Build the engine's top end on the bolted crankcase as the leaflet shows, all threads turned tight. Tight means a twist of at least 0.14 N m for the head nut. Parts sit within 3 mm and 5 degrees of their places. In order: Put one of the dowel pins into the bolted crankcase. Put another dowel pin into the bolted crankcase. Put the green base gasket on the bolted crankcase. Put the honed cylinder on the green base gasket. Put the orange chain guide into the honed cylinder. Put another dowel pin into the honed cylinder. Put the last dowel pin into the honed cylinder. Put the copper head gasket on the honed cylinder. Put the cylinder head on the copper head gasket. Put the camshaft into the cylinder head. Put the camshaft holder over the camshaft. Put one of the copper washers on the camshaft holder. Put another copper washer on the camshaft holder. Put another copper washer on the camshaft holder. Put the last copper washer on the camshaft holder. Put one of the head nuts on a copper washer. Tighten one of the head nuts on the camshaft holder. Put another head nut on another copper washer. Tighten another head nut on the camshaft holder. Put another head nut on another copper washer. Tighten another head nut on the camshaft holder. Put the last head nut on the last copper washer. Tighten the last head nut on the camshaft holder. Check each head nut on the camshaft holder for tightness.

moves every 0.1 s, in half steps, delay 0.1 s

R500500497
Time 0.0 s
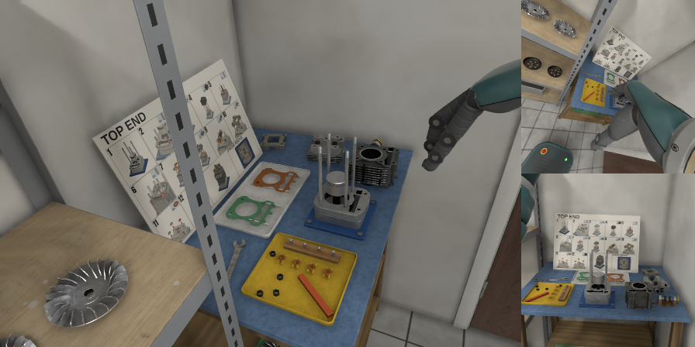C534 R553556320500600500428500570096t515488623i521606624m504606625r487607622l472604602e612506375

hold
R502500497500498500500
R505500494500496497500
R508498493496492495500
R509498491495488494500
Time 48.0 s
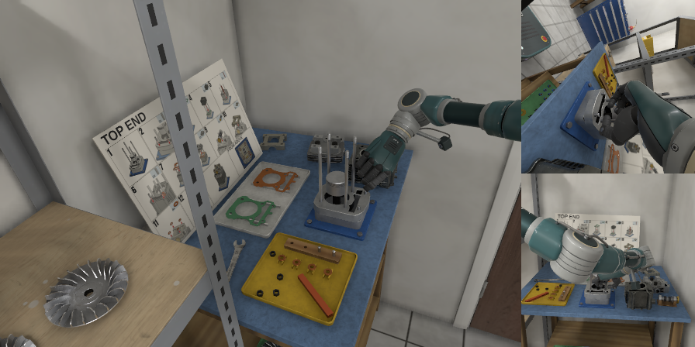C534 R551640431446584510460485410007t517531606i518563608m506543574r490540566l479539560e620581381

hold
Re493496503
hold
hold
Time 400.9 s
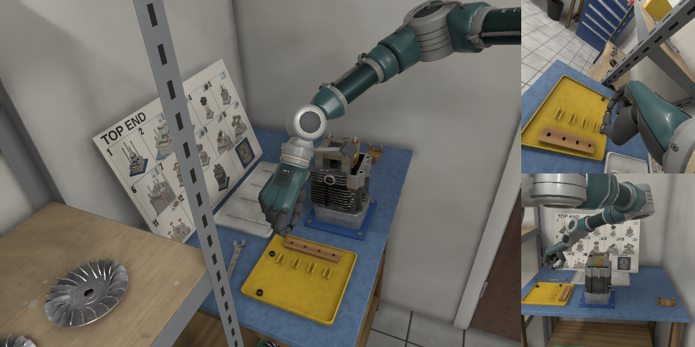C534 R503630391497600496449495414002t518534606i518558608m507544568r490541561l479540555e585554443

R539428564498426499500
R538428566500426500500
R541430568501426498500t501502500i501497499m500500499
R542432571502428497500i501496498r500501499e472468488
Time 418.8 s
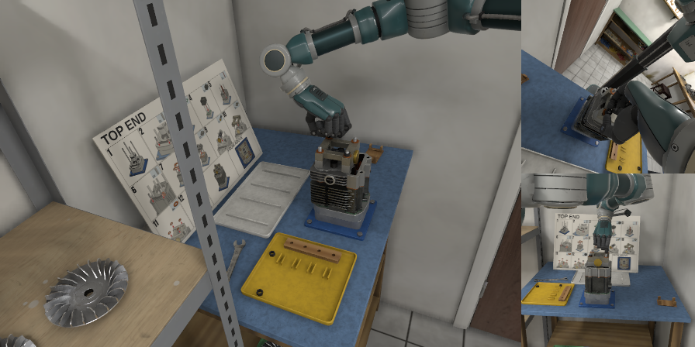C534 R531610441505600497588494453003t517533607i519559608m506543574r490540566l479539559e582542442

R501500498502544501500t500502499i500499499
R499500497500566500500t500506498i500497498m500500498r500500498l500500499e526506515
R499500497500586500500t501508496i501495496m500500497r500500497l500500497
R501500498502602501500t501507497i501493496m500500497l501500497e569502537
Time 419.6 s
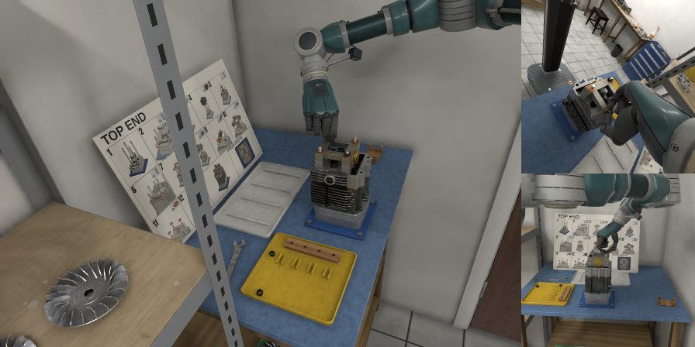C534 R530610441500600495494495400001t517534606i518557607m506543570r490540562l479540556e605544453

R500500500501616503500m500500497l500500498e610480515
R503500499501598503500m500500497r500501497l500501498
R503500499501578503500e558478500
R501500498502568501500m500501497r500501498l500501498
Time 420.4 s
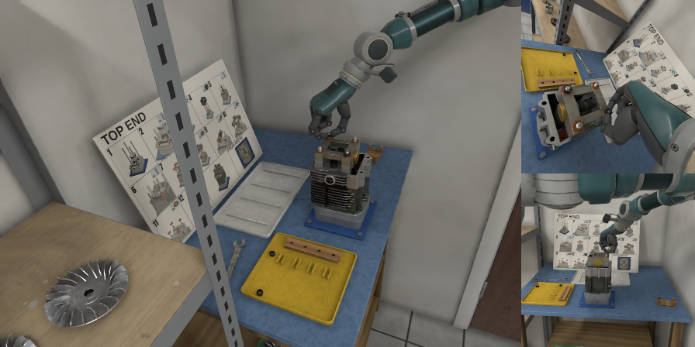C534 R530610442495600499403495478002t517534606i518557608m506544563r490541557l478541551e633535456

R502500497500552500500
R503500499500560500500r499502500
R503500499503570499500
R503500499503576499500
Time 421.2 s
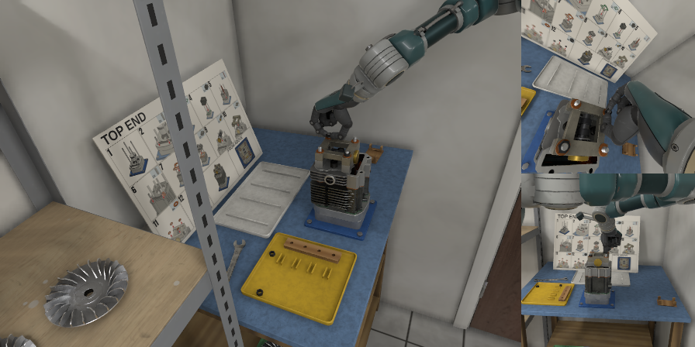C534 R531610442496600503425495566002t517534606i518557608m506545563r490543556l478542551e623539456

R502498497501586498500
R502498497501560498500
R504498498501534498500
R501498498501514498500
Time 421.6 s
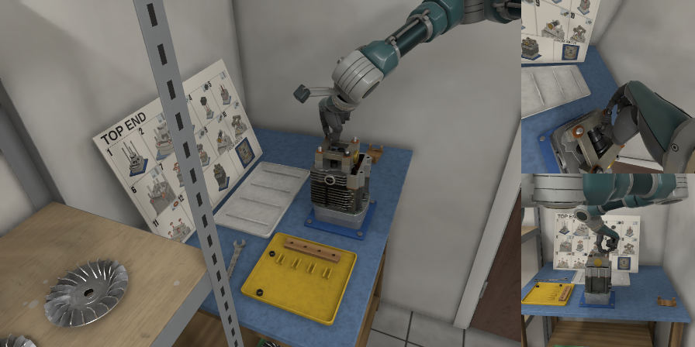C534 R532610442499600505488495599002t517534606i518557608m506545563r490543556l478542551e606541453

R501498498
hold
hold
R501498498498494499500t500504498i501496498
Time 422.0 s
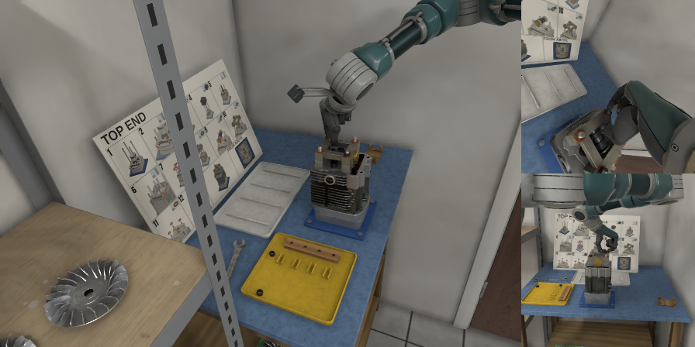C534 R532610442500600506494494600002t517534606i518557608m506545563r490543556l478542551e604542452

R501498498498488499500t499500500i500499500
R501498498499472502500t500499500i500501500e526490508
R500500500499452502500t500498500i500502500
R500500500498428499500t500497499i500502499
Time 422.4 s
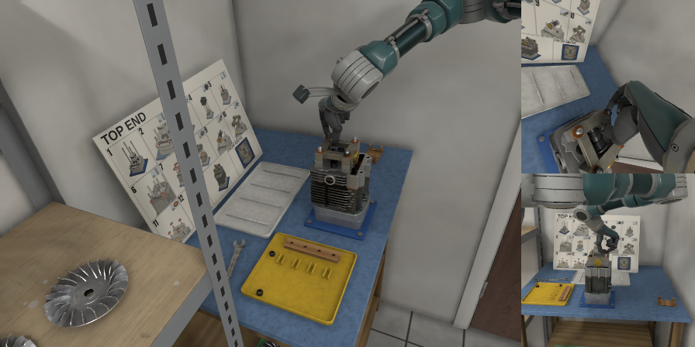C534 R531610442499600505480494598004t517533607i518558608m506545563r490543556l478542551e606541453

R500500500498410499500t500497500i500503500
R501500498497398501500t500497500
R501500496497392501500i500501500
R499498494499404502500t499500500i500502500m500499502r500499501l500499501
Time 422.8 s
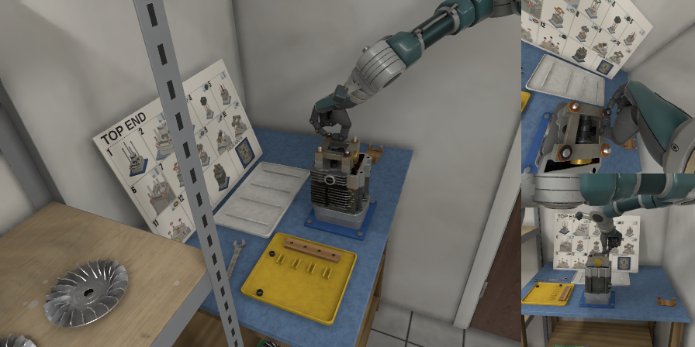C534 R531610442497600503424496565009t518529606i518561608m506545563r490543556l478542551e623540456

R498498496499420502500t500502500m500499505r500500503
R496498495499430502500
R498498496498436503500m500500506r500500504l501498505
R499496497498440503500t500501500m500500505r501497504
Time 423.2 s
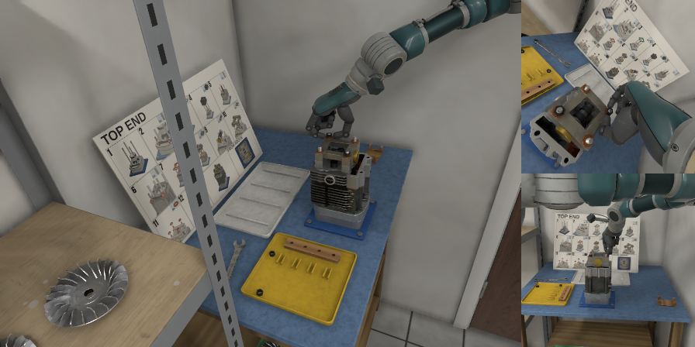C534 R531610442497600501402496519008t517530606i518562608m506544567r490543559l478541552e634539456

R499496497499444502500m500499505r500497505l501499505
R499498497499446502500i500499499r500498504l501500504
R499500494499444502500m500500502
R501498496500438500500
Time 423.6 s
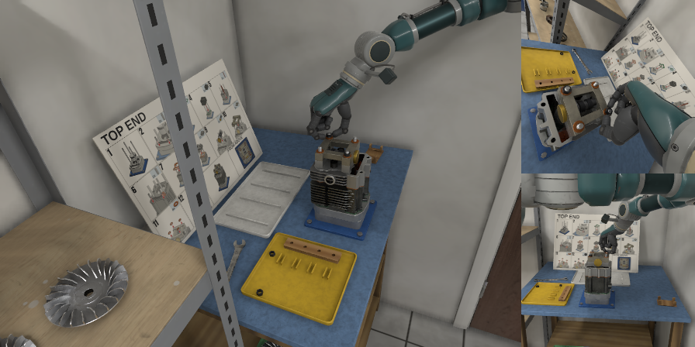C534 R531610442495600499404495472007t517531606i518563608m506543573r490540565l478539558e634539456

R499498494500430500500r500500501
R499498494497424501500m500500501e444496501
R499498494497412501500
R499496494499396502500e406508490
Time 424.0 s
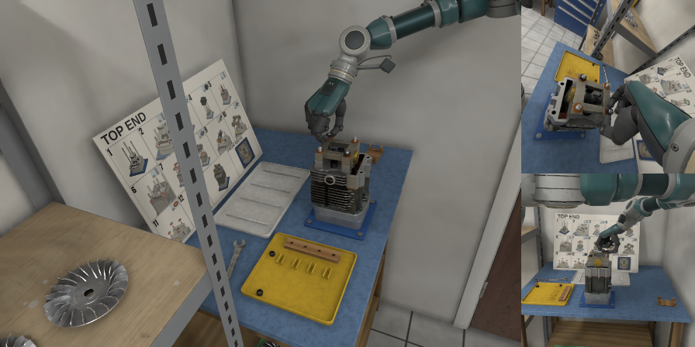C534 R530610442497600496431495428007t517531606i518563608m506544574r490540566l479539559e626541456

R503500492500384500500
R502498494500380500500e373512471
R502498494498378499500
R503496495499378497500e385506452
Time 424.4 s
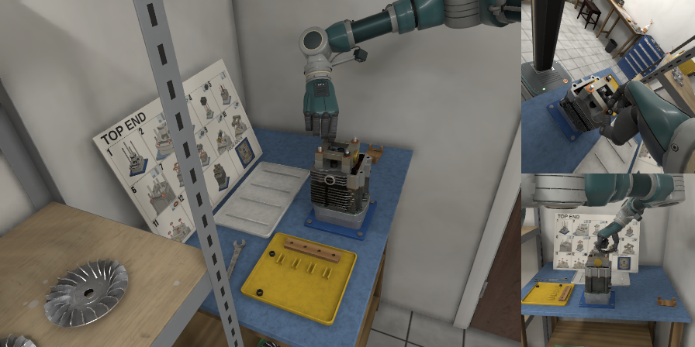C534 R530610441499600494508495400007t517531606i518563608m506544574r490540566l479539559e604543452

R505498496501386498500
R505498496501396498500e426494460
R505498496501414498500
R504496498503440499500
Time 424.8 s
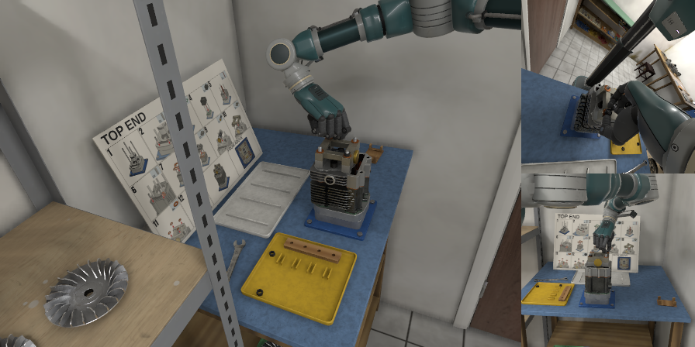C534 R531610440503600495577494437007t517531607i518563608m506544574r490540566l479539559e585543444

R503498499503466499500
R503500499
hold
hold
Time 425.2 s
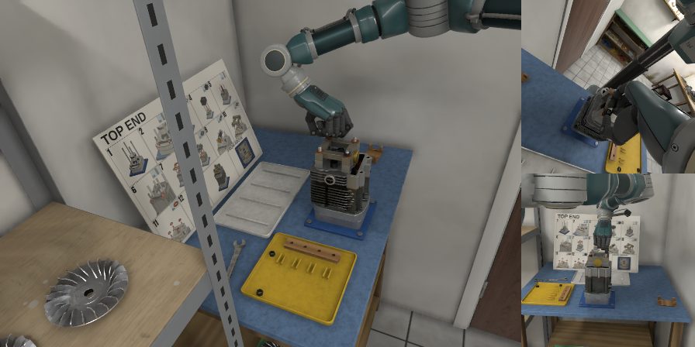C534 R531610440504600497589495455007t517531606i518563608m506544574r490540566l479539559e582542442

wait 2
Rt500505500i500496500
R502498497500504500500i500495500
R502498497500508500500t501500500
R502500497500514500500t500499499i500495500
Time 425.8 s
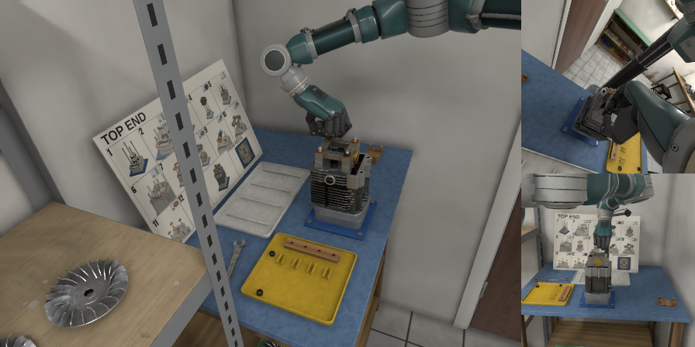C534 R531610441505600497588494453003t517533607i518559608m506544574r490540566l479539559e582542442

R502500497503528499500i500499500
R502500497503544499500t501505498i501497498m500500499r500500499l500500499e512506508
R499500497502566501500t501509496i501494496m500500497r500500497l500500497
R499500497502586501500t502511495i502492495l501500497e547506527
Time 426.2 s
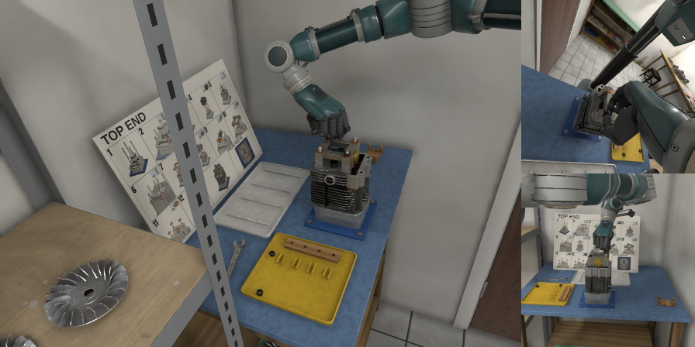C534 R531610440504600497574495432003t517532606i519557607m507544574r490540565l479539559e584542443

R501500498501602503500m500500497r500500497
R501498498501614503500t501510496i501491496m500500497r500500497l501501498e592498542
R503498499500620500500i501491496m500500497l500500498
R501500498500622500500m500500497r500500497l500500498
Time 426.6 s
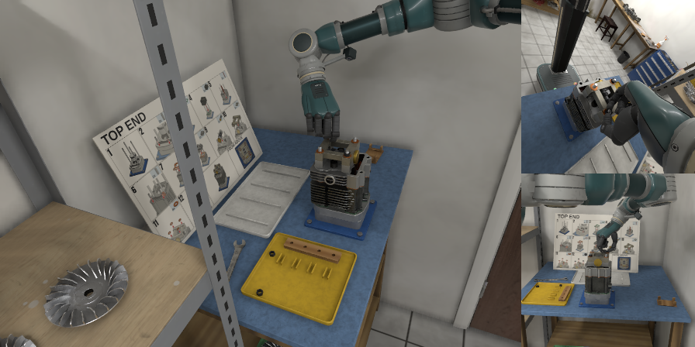C534 R530610441501600495505495400001t517534605i518557607m507544570r490540562l479540555e599543450

R501500498502622501500t502509496m500500497r500500497l500500498e618488525
R503500499503618502500
R503500499501598503500m500500497r500501498l500501498
R503500499501576503500
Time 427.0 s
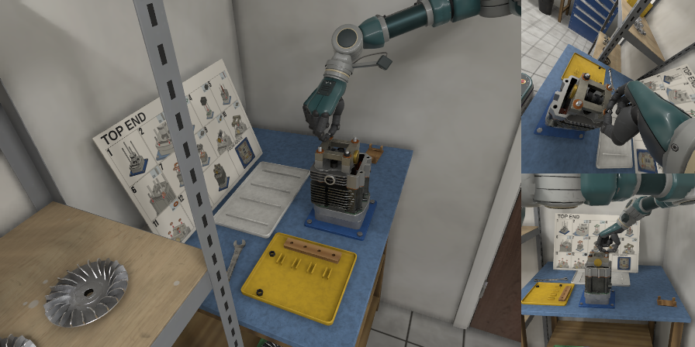C534 R530610442497600497428496431001t517535606i519557607m507544566r490540559l479540553e622540456

R501500498502566501500
R501500498502562501500m500501498r500501499l500501499e521462497
R504500498502558501500
R502500497502554501500e513492499
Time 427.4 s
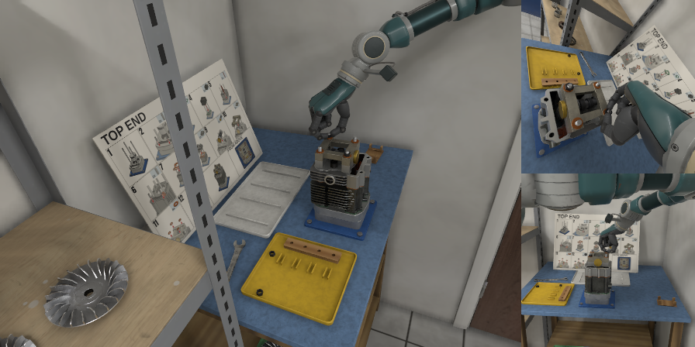C534 R530610442496600498404495472001t517535606i519557607m507544563r490541557l478541552e631535456

R502500497502552501500r499501499e516520501
R502500497502554501500e513530502
R504500498500560500500
R504500498500568500500
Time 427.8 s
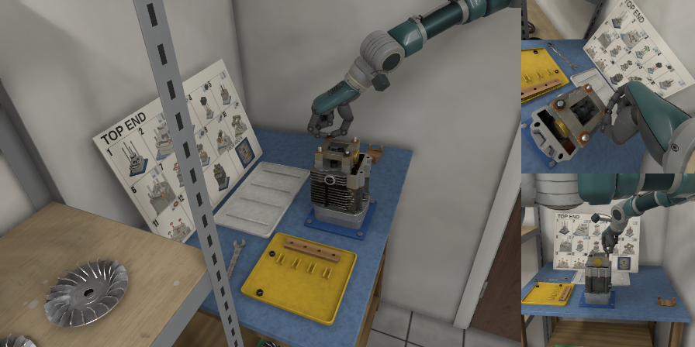C534 R531610442495600500401495511001t517535606i519557607m507545563r490542556l478542551e634536456

R501500498503574499500
R501498498503584499500
R504498498503602499500
R504498498503612499500e401506494
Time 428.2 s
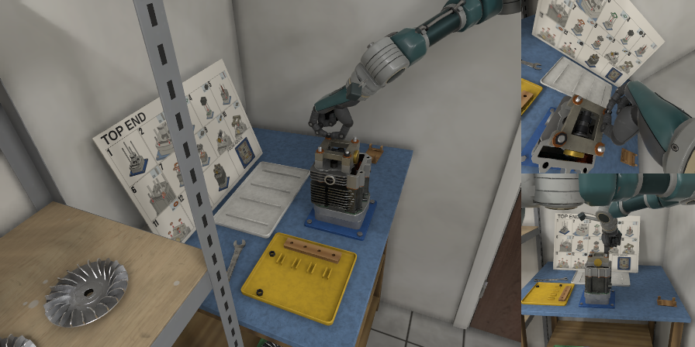C534 R531610442496600503423495564002t518534606i519557607m507545563r490542556l478542551e628539456

R502498497503606499500
R502498497503588499500
R502498497501562498500e438504485
R501498498501538498500
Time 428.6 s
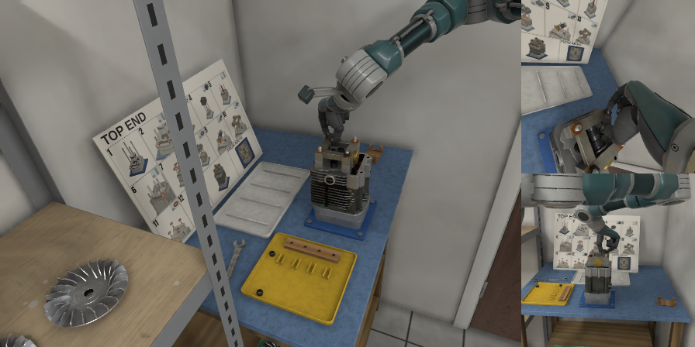C534 R532610442498600505483495598002t517534606i519557608m507545563r490542556l478542551e609541454

hold
hold
hold
R501498498498496499500t501505498i501495497
R501498498498488499500t500501500i500499500
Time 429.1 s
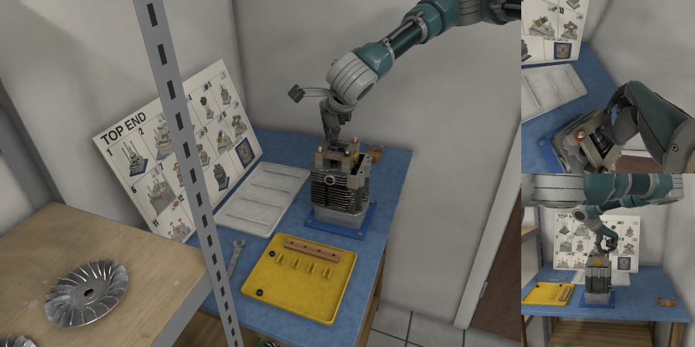C534 R532610442499600506494494600002t517534606i519557608m507545563r490542556l478542551e604541452

R501498498500472500500t500499500i500501500
R500498500500454500500t500498500i500501500
R500500500498430499500t500497500i500502499
R500500500498410499500t500497500i500502499e592490518
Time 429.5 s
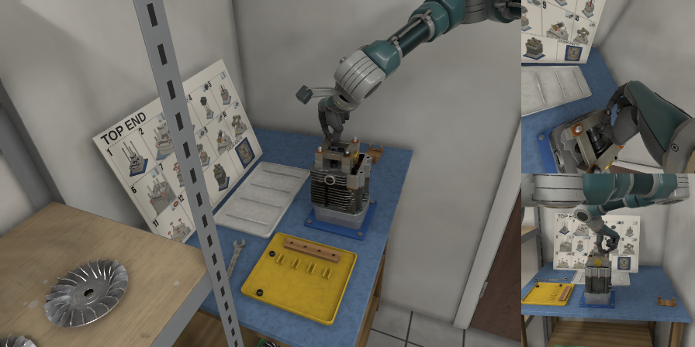C534 R531610442499600506475494597004t518533607i519558608m507545563r490542556l478542551e609541454

R501500498498396499500i500503500
R501500498497392501500t499498500i500502500
R499500497497404501500i500501500
R498498496499422502500t499501500i499501500m500499505r500499504l500499501
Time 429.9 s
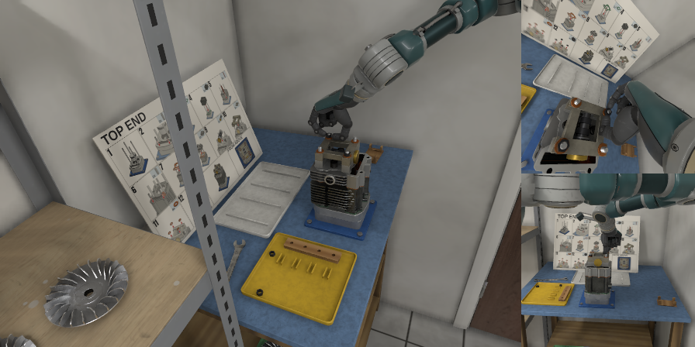C534 R531610442497600503418496557009t518530606i519561608m507545563r490542556l478542551e628539456

R497498493499432502500t500502500i499501500m500498507l501498505
R499498497499436502500m500498508r500499507l500499504
R499496497498440503500m500500506l500499503
R499498497496444502500r500500504l501499504
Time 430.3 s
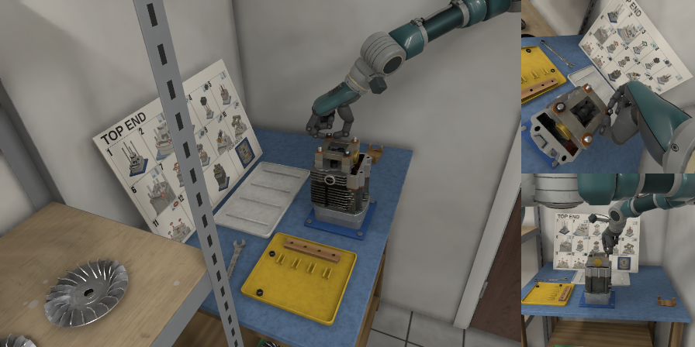C534 R531610442496600501400496507007t517530606i518562608m507543570r490541561l478540555e634538456

R499498497497446501500m500501502l501499503
R498498496500446500500m500500502r500500502l501500503
R499498494500440500500
R499498494499430502500
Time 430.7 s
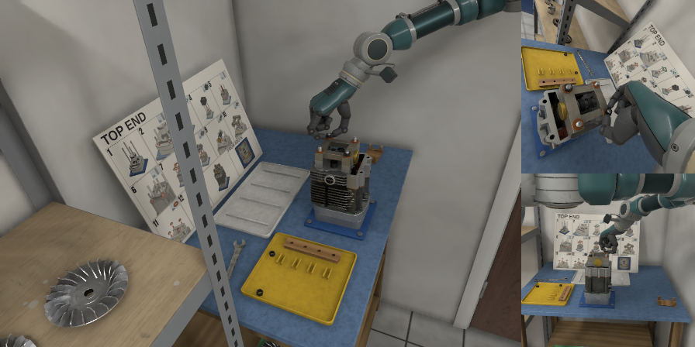C534 R530610442496600498406495467007t517531606i518562608m507543573r490541565l479539559e633539456

R501498496499422502500e447502501
R502498494499412502500
R500498493500396500500e406510490
R500500493498384499500
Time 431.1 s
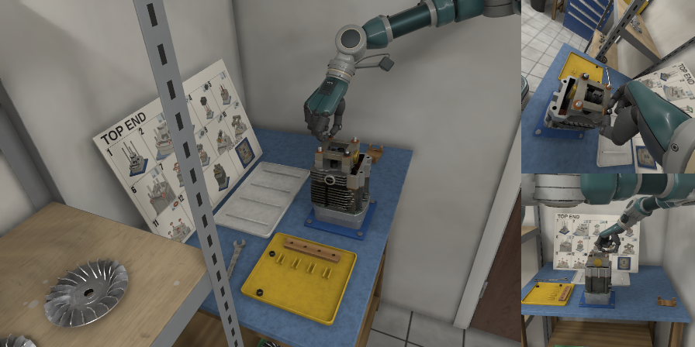C534 R530610442496600496438495422007t517531606i518562608m507543574r490540566l479539559e622541456

R499496494498380499500e371512470
R503498492498378499500
R504496493501378498500e384504454
R505498496501386498500e406498454
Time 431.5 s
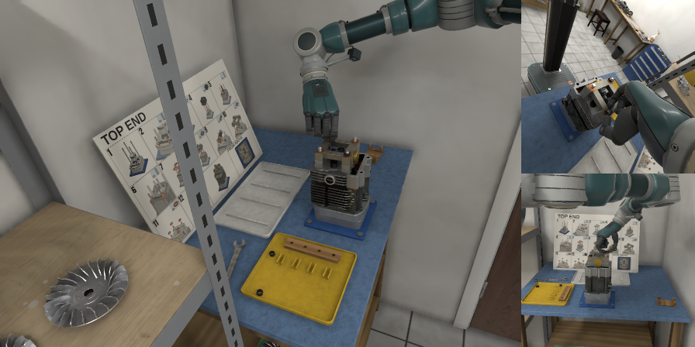C534 R530610441500600494519494402007t517531606i518562608m507543574r490540566l479539559e598543450

R504498498501396498500
R506498499502414497500
R506498499504440498500
R504498498503466499500
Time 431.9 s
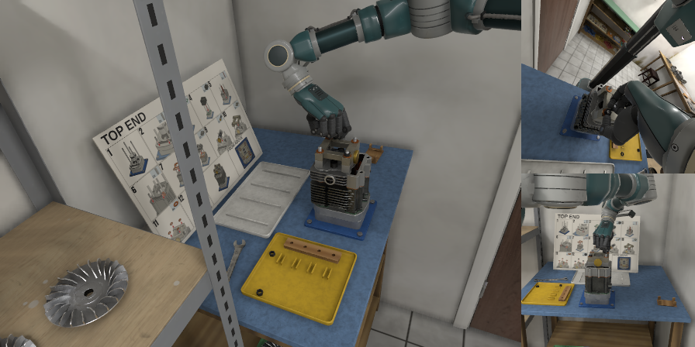C534 R531610440504600496581494442007t517531606i518562608m507543574r490540566l479539559e583543443

hold
R501500498501496498500
hold
hold
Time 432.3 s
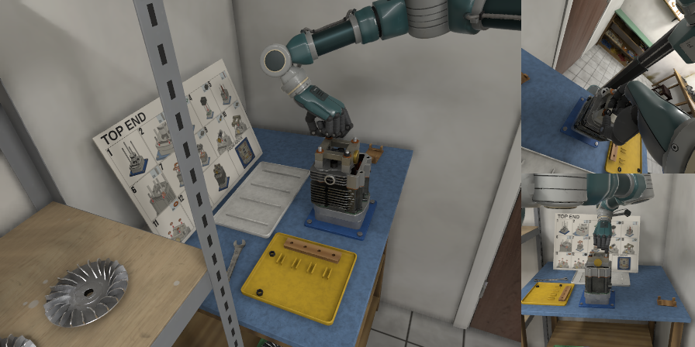C534 R531610441505600497589494455007t517531606i518562608m507543574r490540566l479539559e582542442

R502498497502502501500i500495500
R502498497502506501500e498494499
R502498497500510500500i500495500
R499498497500514500500i500495500
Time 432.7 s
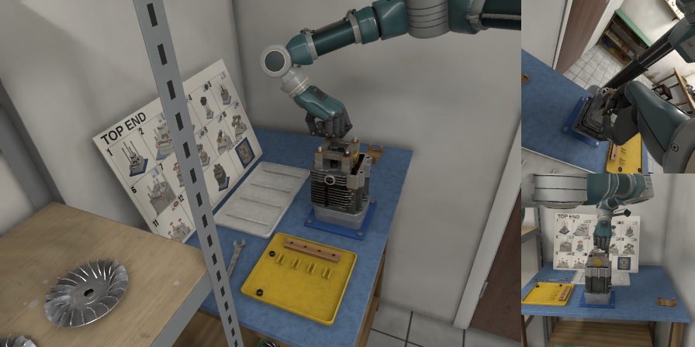C534 R531610440505600498589495455006t517531606i518560608m507543574r490540566l479539559e582542442

R499500497500526500500i500495500
R499500497502544501500t501504499i501497498m499500499r500500499
R499500497502566501500t501508497i501494496m500500497r500500497l500500497
R499500497502586501500t501511495i502492494e549506528
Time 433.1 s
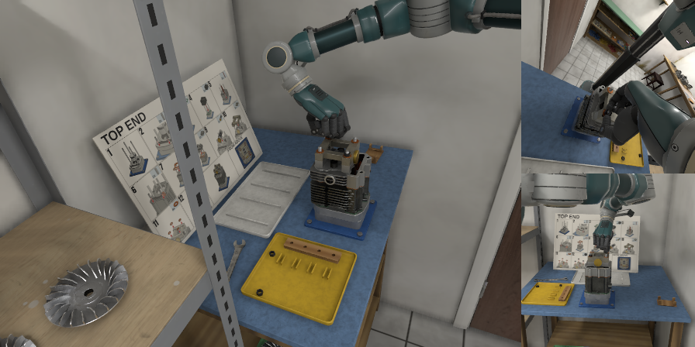C534 R531610440505600497581494441004t517531606i518556609m507543574r490540566l479539559e584543443

R501500498502602501500m500500497r500500497l501500497
R501500498502614501500t501509496i502490495m500500497r500500497l501501498e595500542
R501500498499620502500m500500497l501501498
R501500498501620503500m500500497r500500497l500500498e619490534
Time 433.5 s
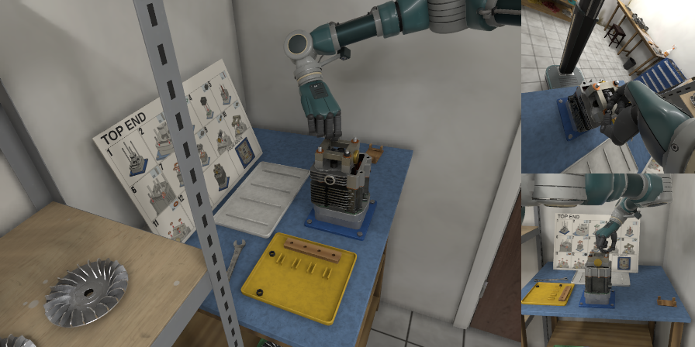C534 R530610441501600496516496401001t517534605i519556607m506543570r490540562l479540556e599543450

R502500501502620501500m500500497l500500498
R502500501502618501500m500500497r500501497l500500498
R503500499501598503500
R503500499501576503500m500500497r500501498l500501498
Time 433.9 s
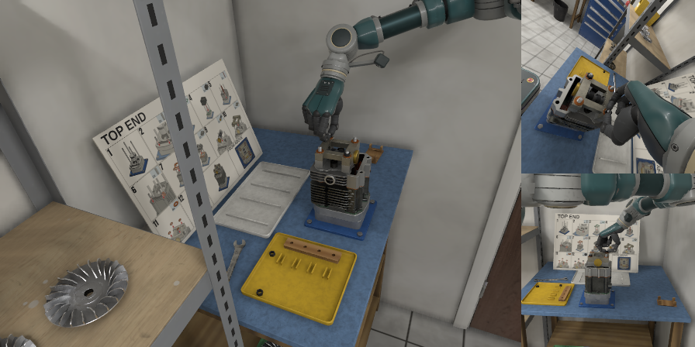C534 R530610441498600496434496425001t517534606i519557608m507543566r490540559l479540553e623541456

R503502499502566501500
R503500499502562501500i501491495m500501498r500501498
R504500498502558501500l500501499e514464497
R502500497502554501500t501509496i502490495m500502499e508472498
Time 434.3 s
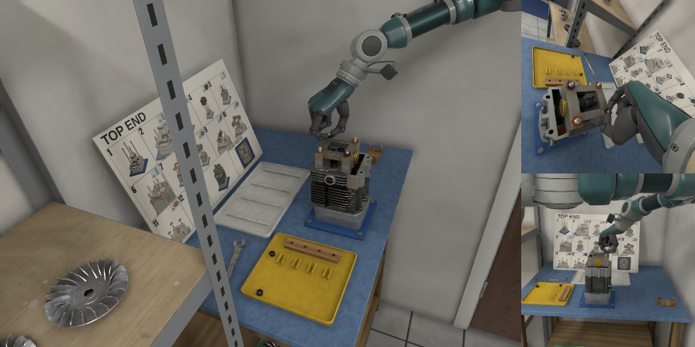C534 R530610442496600498406495467001t518534606i519557608m507544563r490541557l478541552e632538456

R502500497502552501500r499501499e510504499
R504500498500552500500e509528501
R504500498501560498500
R504500498503570499500
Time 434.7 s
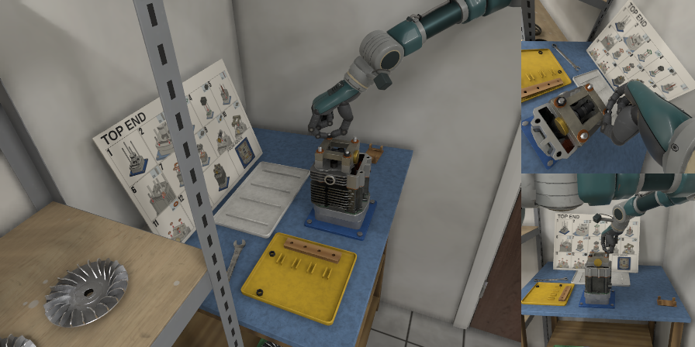C534 R531610442495600500400495506002t517534606i520557608m507545562r490542556l478542551e634537456

R503500499502574501500
R503500499502584501500
R504498498503602499500
R502498497503610499500t502508496i501491496e399506493
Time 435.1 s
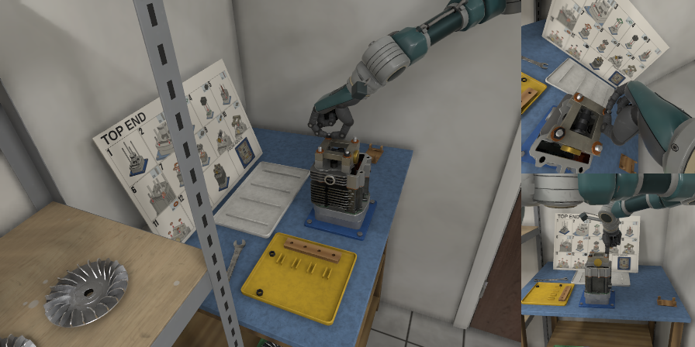C534 R531610442496600503418495557002t517534606i520557608m507545562r489543556l478542551e628539456

R502498497502606501500t502509496i501490495
R502498497503588499500t502509495
R502498497501562498500e438506485
R501498498501536498500
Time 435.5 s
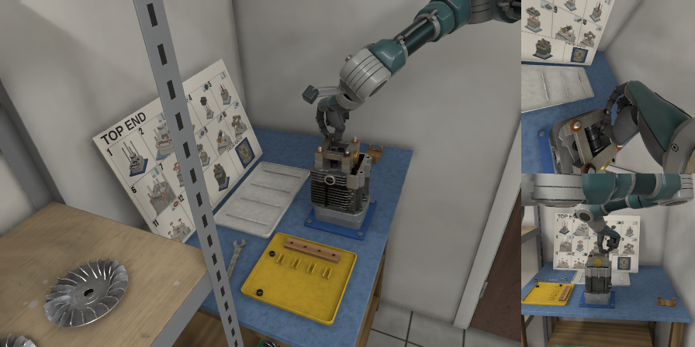C534 R532610442498600505478494597002t517534606i521556608m507545562r489543556l478542551e609542454

R501498498500516500500
hold
R501498498498500499500
hold
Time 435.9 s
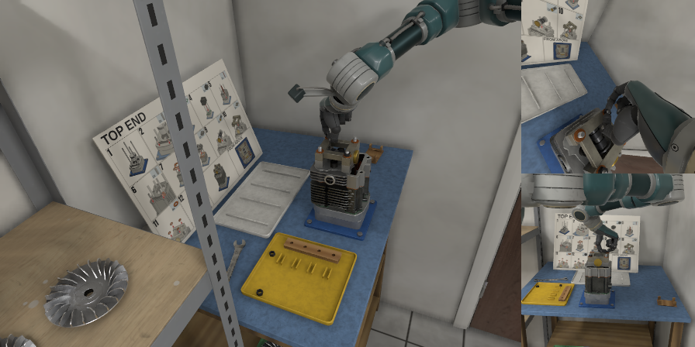C534 R532610442499600506494494600002t518534606i521556608m507545562r489543556l478542551e604542452

hold
R499498497500494500500t501505497i499494497
R499498497500488500500t500501500i500499500
R499498497498472499500t500499500i500501500
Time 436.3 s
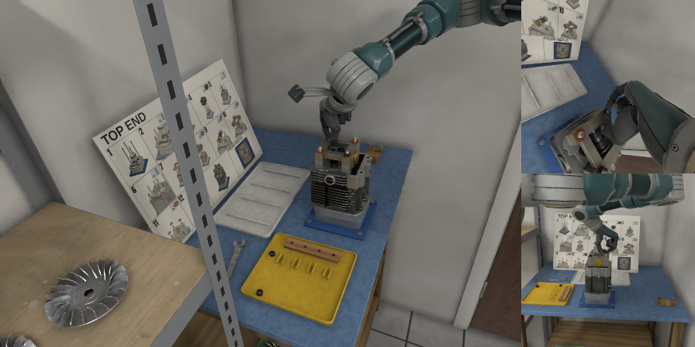C534 R532610442500600506493494600002t518534606i520556608m507545562r489543556l478542551e604542452

R500498500498454499500t500498500i501501500
R500500500498430499500t500497499i501502499e568486517
R500500500500410500500t500497499i501502499
R499500497499394502500t500497500i500504500
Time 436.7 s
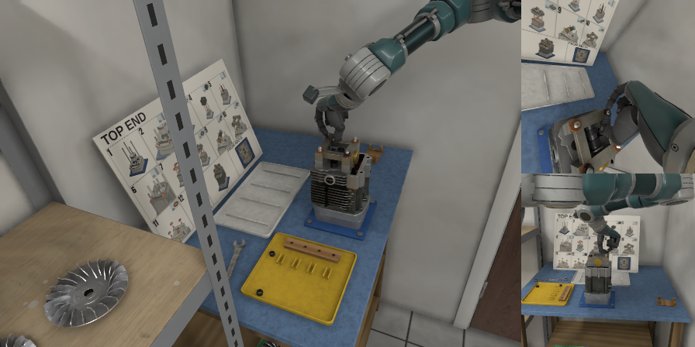C534 R531610442499600505461495592005t518532606i521558608m507545562r489543556l478542551e613540455

R501500496497390501500t500497500i500502500
R501500496497404501500t500499500i499503500m500499502r500499501l500499501
R498498496499422502500t500502500i498502500m500499505r501497503
R498498496499432502500t500503500m500499506r500498506l501498505
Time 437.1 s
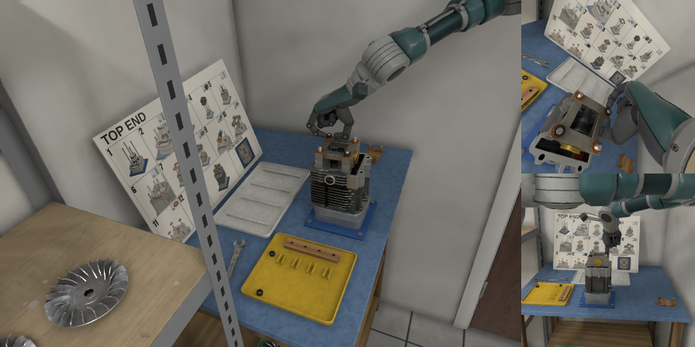C534 R531610442497600502409496541010t518528606i521561608m507545563r489542556l478542551e631540456

R499498497497436501500i498500500m500500506l501499503
R499498497497440501500m500500506r500500503l501499506
R499498497499444502500m500499505r500500505
R499498497499446502500r500501503l500499504e488500499
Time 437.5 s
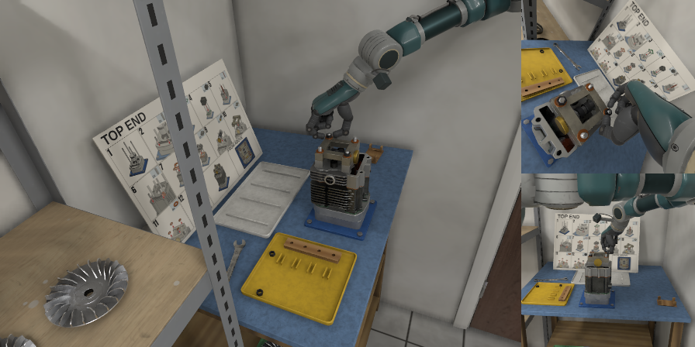C534 R531610442496600500400496495008t518531606i518563608m507544571r490540562l478540555e635538456

R501498496499444502500r500500502l500500502
R499498494500436500500m500500501r500500501
R500498493500424500500
R499498494497416501500r500500501e455560496
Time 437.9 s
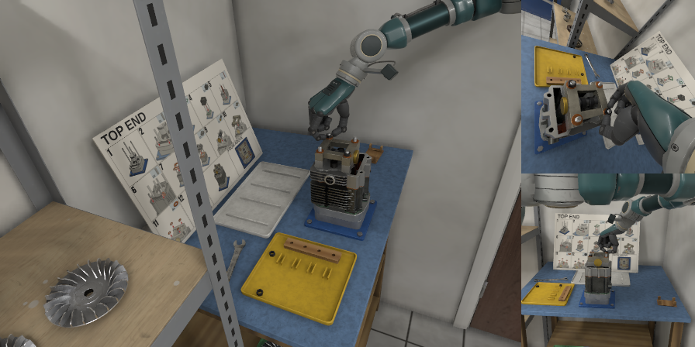C534 R530610442496600498411496454007t518531606i518563608m507543574r490540565l478539559e631540456

R502498494497404501500
R503502495498390499500
R500496493500388500500
R500498493498398499500e391506473
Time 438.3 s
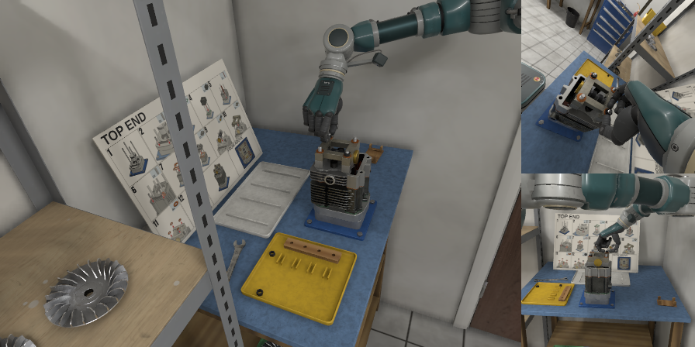C534 R530610441498600495462495408007t518531606i518563608m507543574r490540566l478539560e616549455

R503496495498424499500
R503496495501448498500e443492481
R504498498503472499500
Rt500501501
